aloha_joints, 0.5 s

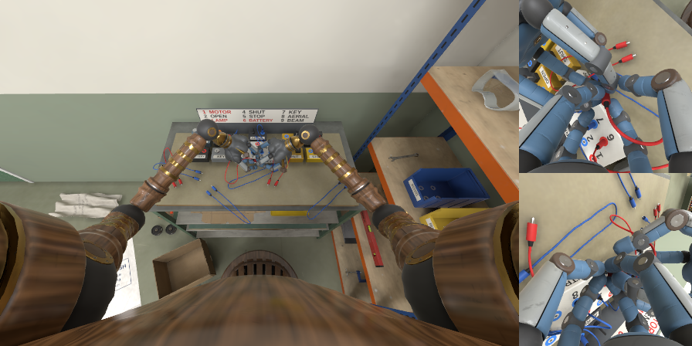R joints 55 36 -87 100 72 -72 -9, 610 -1 146, 0 71 -71, 71 50 50, 10, tips 0 -14 174, 15 -4 175, -4 16 175, -11 0 172. L joints 56 37 -86 106 64 -78 42, 610 25 163, 5 -61 -79, -100 -3 -4, 59, tips 0 39 179, 15 0 180, 0 -39 179, -15 0 180. Torso joints 571. Base. Head 0 60. Camera 104 0 918, 50 0 -87, 0 -100 0
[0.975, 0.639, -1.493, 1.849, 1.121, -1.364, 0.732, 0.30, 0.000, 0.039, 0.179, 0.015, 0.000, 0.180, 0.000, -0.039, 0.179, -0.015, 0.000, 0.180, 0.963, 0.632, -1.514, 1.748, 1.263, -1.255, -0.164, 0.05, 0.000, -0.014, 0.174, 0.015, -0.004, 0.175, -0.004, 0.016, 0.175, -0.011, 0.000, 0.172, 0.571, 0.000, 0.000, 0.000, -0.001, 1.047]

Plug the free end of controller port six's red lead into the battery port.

[0.975, 0.639, -1.493, 1.850, 1.120, -1.364, 0.732, 0.30, 0.000, 0.039, 0.179, -0.002, 0.001, 0.171, 0.000, -0.039, 0.179, 0.001, -0.001, 0.172, 0.964, 0.632, -1.514, 1.748, 1.264, -1.255, -0.164, 0.11, 0.000, -0.023, 0.178, 0.022, 0.000, 0.177, 0.000, 0.022, 0.178, -0.021, 0.000, 0.178, 0.571, 0.000, 0.000, 0.000, 0.001, 1.048]
